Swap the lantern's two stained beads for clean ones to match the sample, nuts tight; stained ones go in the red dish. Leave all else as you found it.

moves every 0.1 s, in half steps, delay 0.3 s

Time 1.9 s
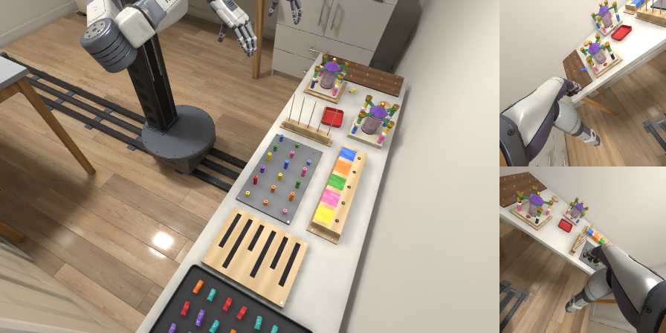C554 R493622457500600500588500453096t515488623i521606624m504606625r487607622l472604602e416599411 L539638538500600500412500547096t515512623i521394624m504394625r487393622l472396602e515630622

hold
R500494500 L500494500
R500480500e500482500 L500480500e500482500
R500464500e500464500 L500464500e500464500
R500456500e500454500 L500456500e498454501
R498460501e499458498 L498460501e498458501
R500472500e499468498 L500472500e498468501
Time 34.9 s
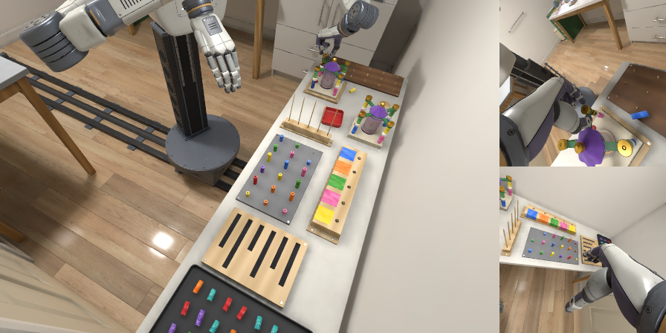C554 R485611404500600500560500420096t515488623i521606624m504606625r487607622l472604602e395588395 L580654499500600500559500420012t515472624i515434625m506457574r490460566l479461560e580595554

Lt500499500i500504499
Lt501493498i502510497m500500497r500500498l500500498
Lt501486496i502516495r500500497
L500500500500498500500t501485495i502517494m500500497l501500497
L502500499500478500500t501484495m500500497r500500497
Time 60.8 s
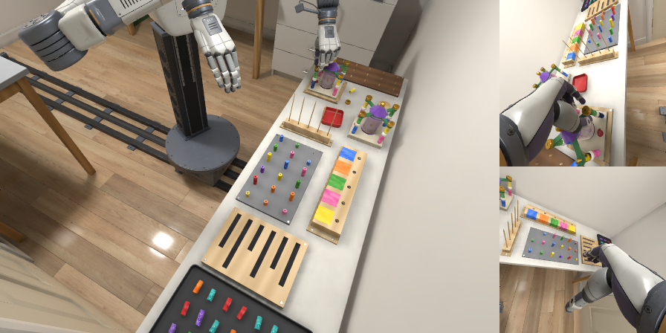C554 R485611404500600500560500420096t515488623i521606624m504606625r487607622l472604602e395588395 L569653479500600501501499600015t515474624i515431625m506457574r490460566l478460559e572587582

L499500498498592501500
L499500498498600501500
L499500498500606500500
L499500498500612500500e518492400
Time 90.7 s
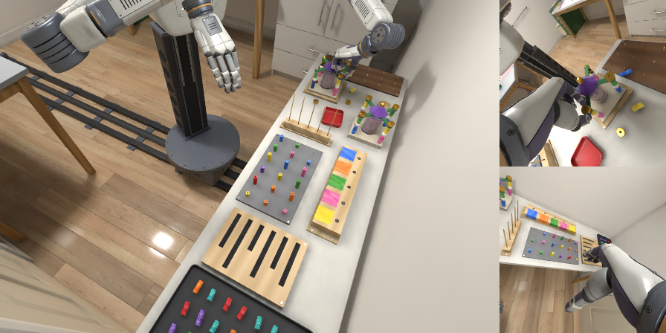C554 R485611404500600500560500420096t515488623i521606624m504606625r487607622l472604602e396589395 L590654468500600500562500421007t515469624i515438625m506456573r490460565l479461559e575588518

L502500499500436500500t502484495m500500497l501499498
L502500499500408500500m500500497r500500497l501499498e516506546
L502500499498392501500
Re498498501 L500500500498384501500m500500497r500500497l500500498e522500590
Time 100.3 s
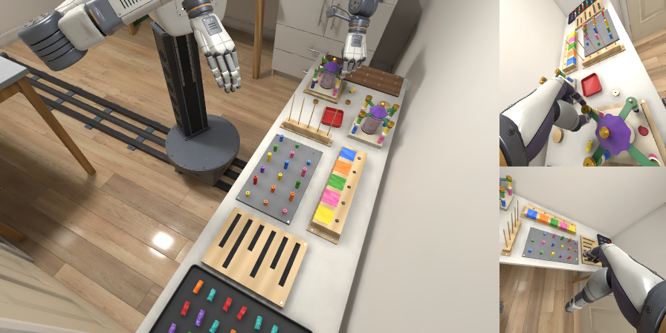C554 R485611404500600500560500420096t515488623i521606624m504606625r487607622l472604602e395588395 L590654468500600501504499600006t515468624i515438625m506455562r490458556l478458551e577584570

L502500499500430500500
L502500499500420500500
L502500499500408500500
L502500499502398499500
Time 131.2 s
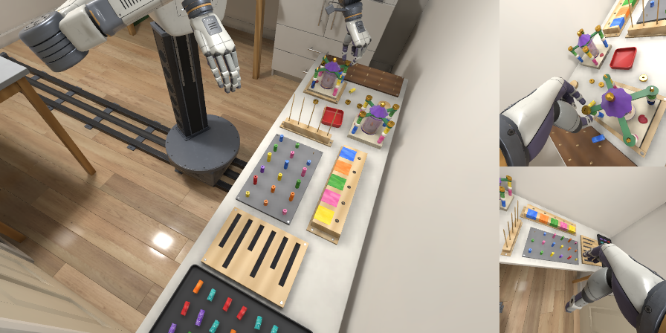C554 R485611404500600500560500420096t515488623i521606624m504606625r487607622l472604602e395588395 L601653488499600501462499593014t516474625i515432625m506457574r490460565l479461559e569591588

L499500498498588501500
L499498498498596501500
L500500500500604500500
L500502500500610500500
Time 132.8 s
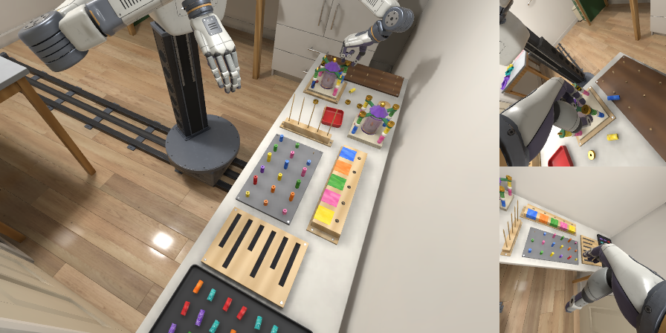C554 R485611404500600500560500420096t515488623i521606624m504606625r487607622l472604602e395588395 L601654488500600500575500433014t516474625i515432625m506457574r490460566l479461559e579594537

Lt500494500i500505500
hold
Lt499494500i500505500
Lt500498499i500501499
Lt500492498i501507498r500500499l500500499
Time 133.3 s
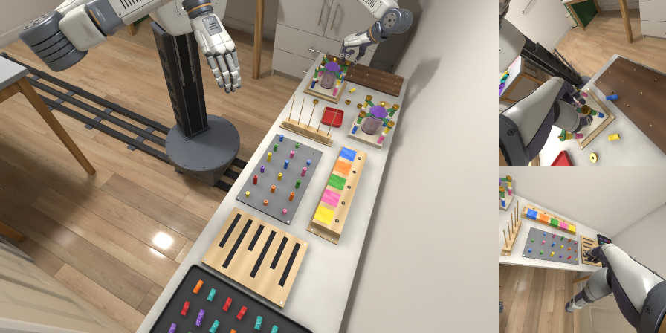C554 R485611404500600500560500420096t515488623i521606624m504606625r487607622l472604602e395588395 L601654488500600500574500433009t516470625i515435626m506457574r490460566l479461559e579594537

Lt501486495i502513496m500500497r500500497l500500497
L500500500500498500500t501482494i502517495
L500500500500480500500i502516495m500500497r500500497
L500500500500454500500m500500497r500500497l501499498
L500500500500424500500m500500497l501499498e502502532
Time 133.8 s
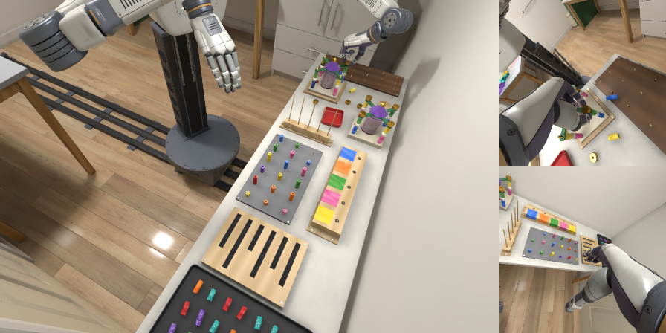C554 R485612404500600500560500420096t515488623i521606624m504606625r487607622l472604602e395588395 L601654488500600500574500433006t516468624i516438625m506456572r490460563l479461557e579594537

L500500500500400500500t503483495m500500497r500500497l501499498
L500500500500388500500m500500497r500500497l500500498
L500500500500386500500e499502592
L500500500500386500500m500500497r500499498l500500498
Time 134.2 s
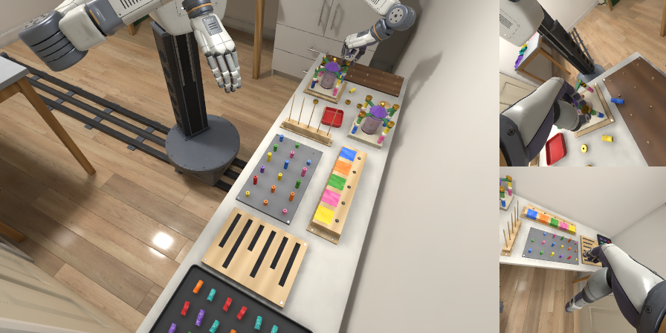C554 R485611404500600500560500420096t515488623i521606624m504606625r487607622l472604602e395588395 L601654488500600500597500477006t514468624i515438625m506456568r490460560l479460555e580595543

L500500500498386501500
L500500500497386500500m500500497r500499498l500499498
L500500500499386498500
L500500500500396500500m500499498r499499499
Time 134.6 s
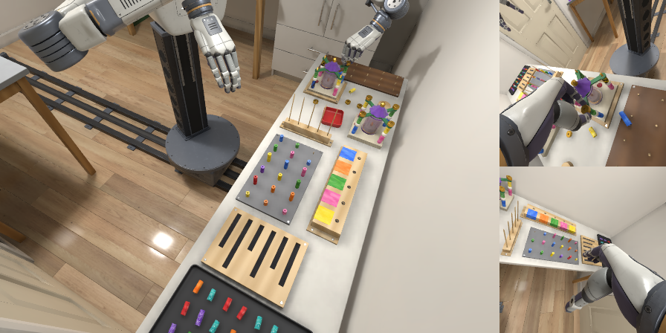C554 R485611404500600500560500420096t515488623i521606624m504606625r487607622l472604602e395588395 L601654488500600501583500555006t515468624i515438625m506456565r490459558l479460552e578595563

L500500500498406501500
L500500500500412500500
L500500500500418500500r500498499
L500500500499424498500
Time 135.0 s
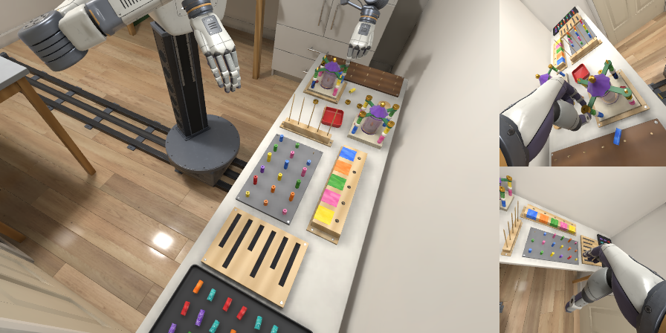C554 R485611404500600500560500420096t515488623i521606624m504606625r487607622l472604602e395588395 L601654488500600501523499597006t515468624i515438625m506455562r490458556l478459551e573593582

L500500500500426500500
L499500498500424500500
L500500500500422500500
L500500500500420500500e511498481
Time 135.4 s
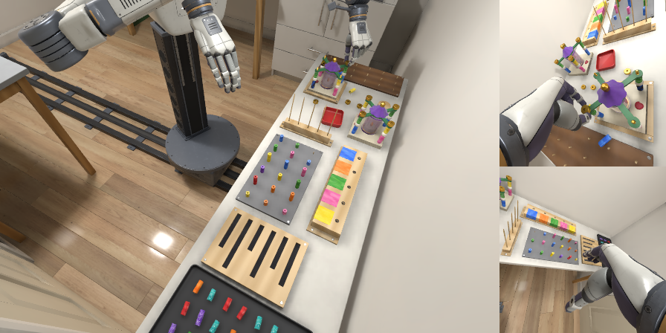C554 R485611404500600500560500420096t515488623i521606624m504606625r487607622l472604602e395588395 L601654488500600501467499595006t514468624i515438625m506455562r490457556l478459551e569592588

L502500499500412500500
L502500499500402500500
L502500499500392500500e534504423
L502500499503388500500
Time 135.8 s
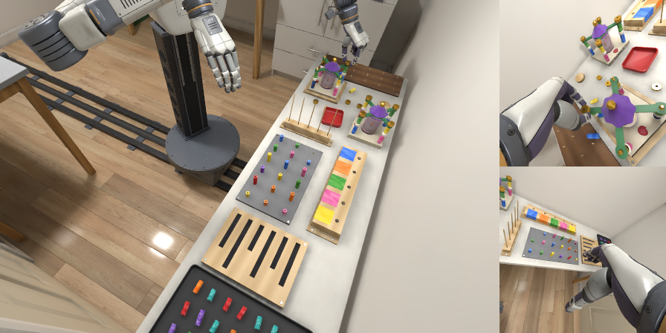C554 R485611404500600500560500420096t515488623i521606624m504606625r487607622l472604602e395587395 L601654488499600500416500554006t514468624i515438625m506455562r490457556l478459551e571592585

L502500499503384500500
L500500500503382500500t505483494
L500500500503384500500e517510395
L500500500504388502500
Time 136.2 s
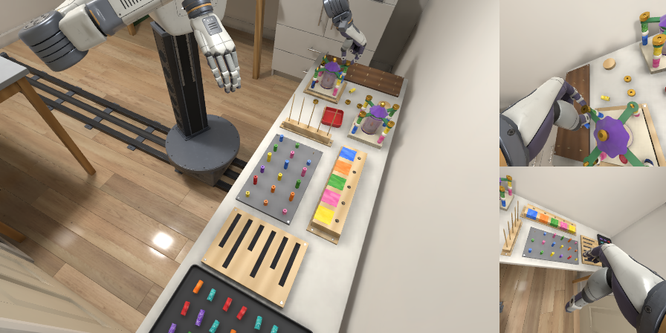C554 R485611404500600500560500420096t515488623i521606624m504606625r487607622l472604602e395588395 L601654488500600499401500487006t514468624i515438625m506455562r490457556l478459551e577594568

L500500500504402502500e505496422
L500500500502426503500e503478442
L500498500501456502500
hold
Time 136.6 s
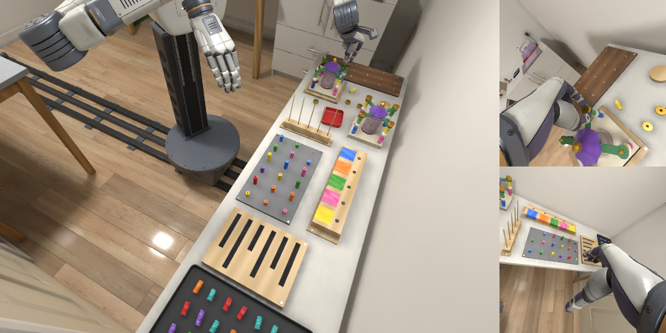C554 R485611404500600500560500420096t515488623i521606624m504606625r487607622l472604602e395588395 L601654488500600499438500421006t516468624i515438625m506455562r490457556l478459551e580595550

L500500500501496502500
hold
hold
L500500500500506500500t501491497i501509497e500490497
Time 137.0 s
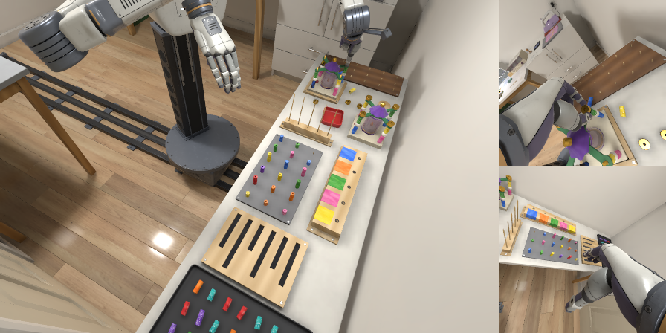C554 R485611404500600500560500420096t515488623i521606624m504606625r487607622l472604602e395588395 L601654488500600500454500411006t516468624i515438625m506455562r490457556l478459551e580593546

L500500500500514500500t500499500i500501500e501484504
L500498500500532500500t500502500i500498500e502480516
L500498500500552500500t500504500i500496500
L500498500500578500500t500504500i500496500
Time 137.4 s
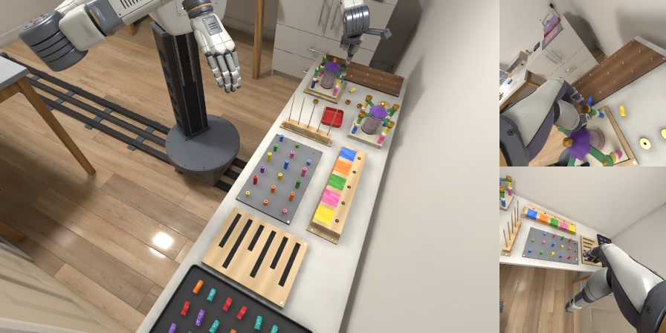C554 R485611404500600500560500420096t515488623i521606624m504606625r487607622l472604602e395588395 L601654488500600500451500413007t516469624i515437625m506455562r490457556l478459551e580591546

L501498502500598500500e493488576
L500498503500610500500t500502500i500499500m500501505r500502504l500500503
L498496501498614501500t499501500m500501506l500501503
L500496500498612501500t499501500m500500506r500502507l501502506
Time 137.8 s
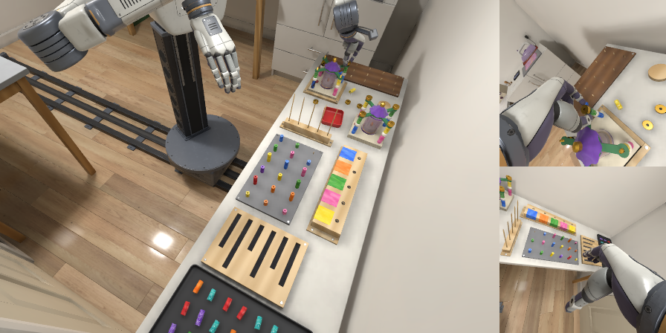C554 R485612404500600500560500420096t515488623i521606624m504606625r487607622l472604602e395588395 L601654488500600500414500449014t516473624i515433625m506455562r490457556l478459551e579588556

L500496500499612498500m500500503r500500504
L500498500499606498500m500500502r500500504l500500503
L500500500498600501500m500500502r500500502l500500502
L501500502498592501500m500500502r500500502l500500502
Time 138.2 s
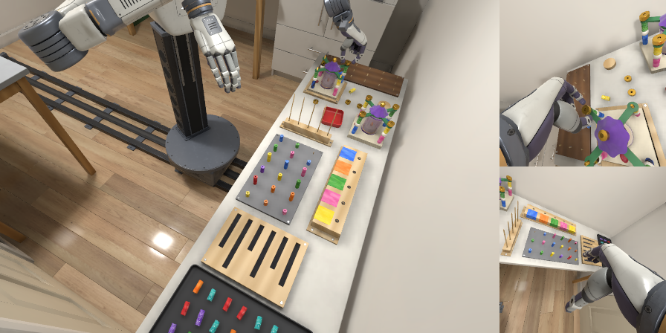C554 R485611404500600500560500420096t515488623i521606624m504606625r487607622l472604602e395588395 L601653488500600501404499528014t515474624i515432625m506456569r490459562l479461557e574589577

L503500500498582501500m500500502
L503500500498578501500m500500502r500501501
L503500500498576501500m500500502r500501501
L503500500497574500500m500500502
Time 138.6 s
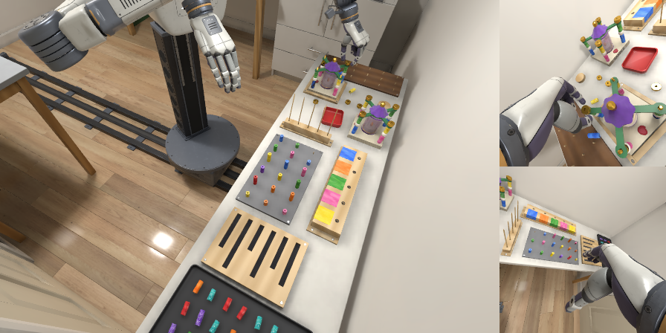C554 R485611404500600500560500420096t515488623i521606624m504606625r487607622l472604602e395588395 L601653488500600501443499582014t515474624i515432625m506457571r490459565l478461559e570591588

L502500499499576498500m500500502
L500500500500580500500m500500502
L499498498500586500500e523494452
L499498498498592501500
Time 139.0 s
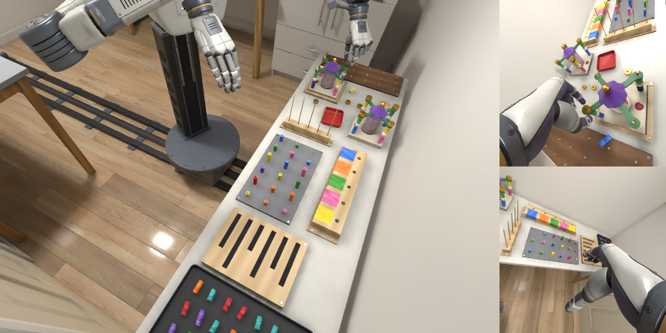C554 R485611404500600500560500420096t515488623i521606624m504606625r487607622l472604602e395588395 L601653488500600501493499600014t515474624i515432625m506457573r490460566l478461559e570591586

L500500500498602501500
L500502500500610500500e531502403
L500502497500614500500
L500500497500616500500
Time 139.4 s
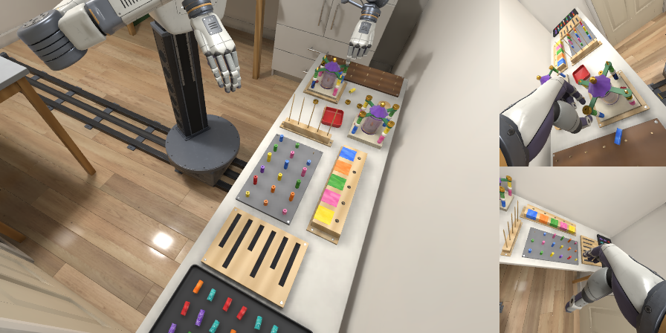C554 R485611404500600500560500420096t515488623i521606624m504606625r487607622l472604602e395587395 L601653488500600500556500583014t515474624i515432625m506457574r490460566l478461559e576591574

L499504498502614499500e512496392
L500504500502614499500
L501500502502612499500e499490414
L501502502502608499500
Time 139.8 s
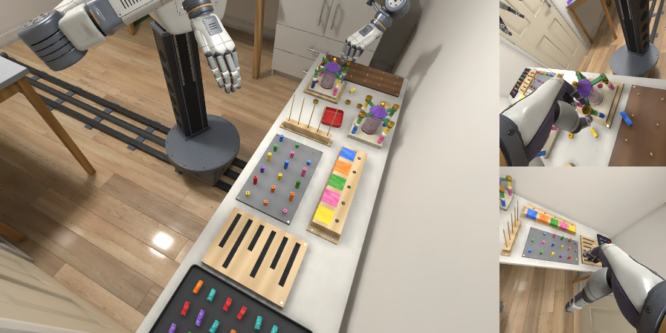C554 R485612404500600500560500420096t515488623i521606624m504606625r487607622l472604602e395588395 L601654488499600499599501515014t515474624i515432625m506457574r490460566l478461559e580591552

L501502502500590497500e496488455
L500504500502566499500
L500500500502534499500
hold
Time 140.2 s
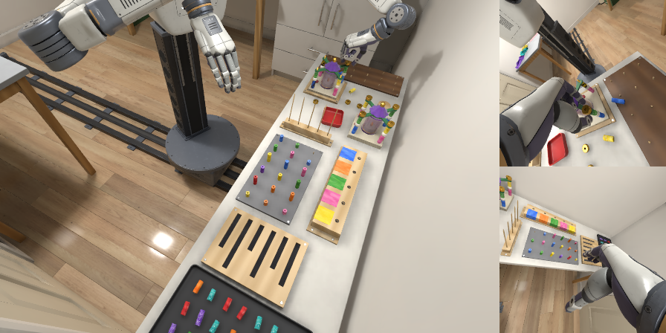C554 R485612404500600500560500420096t515488623i521606624m504606625r487607622l472604602e395588395 L601654488499600499583500444014t515474624i515432625m506457574r490460566l478461559e579589538

hold
hold
hold
Lt500495500i500505500
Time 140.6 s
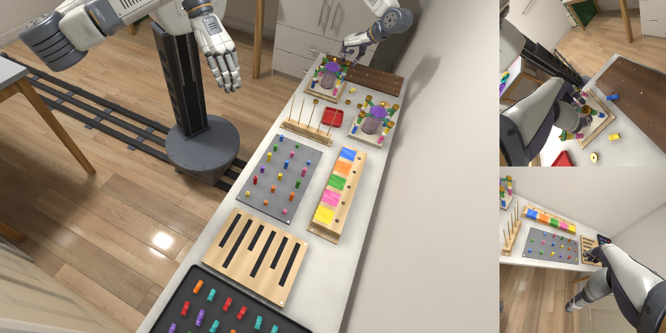C554 R485611404500600500560500420096t515488623i521606624m504606625r487607622l472604602e395588395 L601654488500600500574500433014t515474624i515432625m506457574r490460566l478461559e579589536

hold
Lt500495500i500505500
Li500503500
Lt500494498i501507498m500500499r500500499
Lt501487496i502513496m500500497r500500497l500500497
L500502500500494500500t502484494i503516494l501500497
